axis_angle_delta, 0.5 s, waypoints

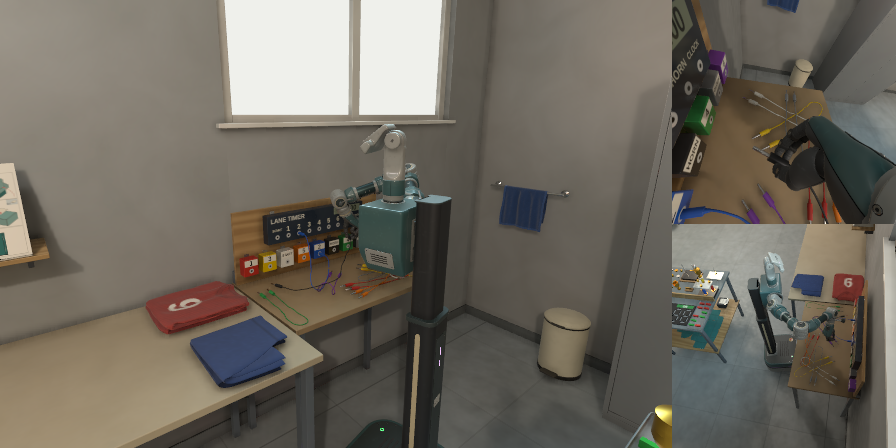R 481 -352 993, 32 -5 -94, -62 -77 -17, 9, tips 15 34 124, 23 58 125, 6 58 125, -10 42 56, -22 41 51. Base. Camera -601 1145 1556, 59 -76 -26, -79 -61 0

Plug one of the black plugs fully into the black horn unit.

position: 3.6 -8.4 -7.0; rotation: 0.23 -0.68 -0.70 5.6; gripper: 0.0; thumb: 0.1 2.0 -0.7; index: -0.2 -1.0 -0.4; middle: 0.0 -0.9 -0.4; ring: 0.0 -0.1 0.0; little: 0.0 0.0 0.0
base: 0.0 0.0 0.0
